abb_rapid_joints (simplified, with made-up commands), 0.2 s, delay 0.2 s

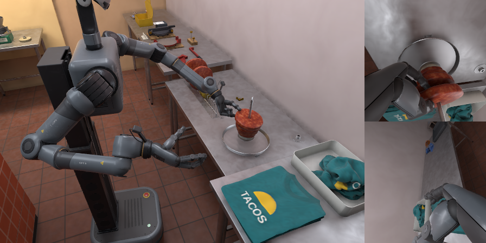R joints -56 16 39 138 -93 22 -108, 360 -426 1200, 92 39 8, 38 -82 -42, 96, tips 17 -13 122, 29 106 123, 6 107 125, -18 107 121. L joints 57 40 -83 63 -41 18 -57, 704 7 973, 67 -74 -1, 15 12 98, 11, tips 17 -28 123, 25 -66 125, 6 -45 64, -14 -43 57. Torso joints 774. Base. Camera 225 -1040 1775, 13 78 -61, 98 -18 -2
T_ROB_R: MoveAbsJ [-55.9,15.6,39.2,137.9,-93.0,22.4,-108.5], v10, fine, tool0;
T_ROB_R: g_MoveTo 96.0;
T_ROB_R: Set_thumb [16.8,-12.7,121.9];
T_ROB_R: Set_index [29.1,105.9,123.5];
T_ROB_R: Set_middle [5.6,107.0,124.6];
T_ROB_R: Set_ring [-18.0,106.8,121.1];
T_ROB_L: MoveAbsJ [57.0,39.9,-82.7,63.4,-40.9,17.7,-56.7], v10, fine, tool0;
T_ROB_L: g_MoveTo 11.0;
T_ROB_L: Set_thumb [17.5,-27.8,123.4];
T_ROB_L: Set_index [25.2,-66.1,124.8];
T_ROB_L: Set_middle [5.6,-44.6,63.7];
T_ROB_L: Set_ring [-13.6,-42.9,56.7];
Set_torso [773.8];
Set_base [0.0,0.0,0.0];

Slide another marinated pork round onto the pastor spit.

T_ROB_R: MoveAbsJ [-56.0,15.7,39.5,138.0,-93.0,22.5,-108.2], v10, fine, tool0;
T_ROB_L: MoveAbsJ [67.0,43.0,-95.8,65.9,-42.2,19.5,-44.0], v300, fine, tool0;
T_ROB_L: g_MoveTo 13.2;
T_ROB_L: Set_thumb [17.4,-25.1,123.3];
T_ROB_L: Set_index [25.2,-65.1,123.7];
T_ROB_L: Set_ring [-13.5,-43.0,56.7];
Set_torso [772.6];
